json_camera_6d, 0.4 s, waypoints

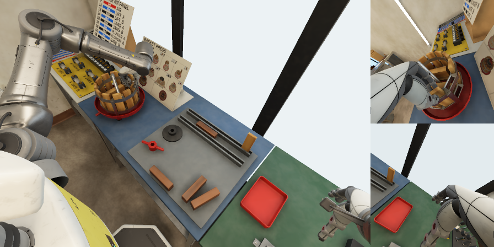R 361 227 447, -3 64 77, 71 -52 47, 104, tips 9 -10 133, 25 112 135, 7 113 135, -11 113 131. L -284 -204 948, -3 64 77, 97 19 -13, 11, tips 16 -34 134, 26 -62 135, 7 -62 136, -11 -46 60. Base. Camera 782, 3 -64 -77
{"right": {"position": [0.361, 0.227, 0.447], "rotation": [-0.699, -0.564, 0.439, 0.714, -0.521, 0.467], "gripper": 0.104, "thumb": [0.009, -0.010, 0.133], "index": [0.025, 0.112, 0.135], "middle": [0.007, 0.113, 0.135], "ring": [-0.011, 0.113, 0.131]}, "left": {"position": [-0.284, -0.204, 0.948], "rotation": [0.232, -0.745, 0.625, 0.972, 0.194, -0.130], "gripper": 0.011, "thumb": [0.016, -0.034, 0.134], "index": [0.026, -0.062, 0.135], "middle": [0.007, -0.062, 0.136], "ring": [-0.011, -0.046, 0.060]}, "base": [0.000, 0.000, 0.000]}

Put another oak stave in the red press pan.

{"right": {"position": [0.362, 0.227, 0.447], "rotation": [-0.700, -0.564, 0.439, 0.714, -0.523, 0.466], "gripper": 0.104, "thumb": [0.009, -0.010, 0.133], "index": [0.025, 0.112, 0.135], "middle": [0.007, 0.113, 0.135], "ring": [-0.011, 0.113, 0.131]}, "left": {"position": [-0.259, -0.223, 0.905], "rotation": [0.313, -0.724, 0.614, 0.949, 0.260, -0.177], "gripper": 0.031, "thumb": [0.015, -0.025, 0.134], "index": [0.026, -0.074, 0.136], "middle": [0.008, -0.075, 0.136], "ring": [-0.011, -0.045, 0.066]}, "base": [0.000, 0.000, 0.000]}
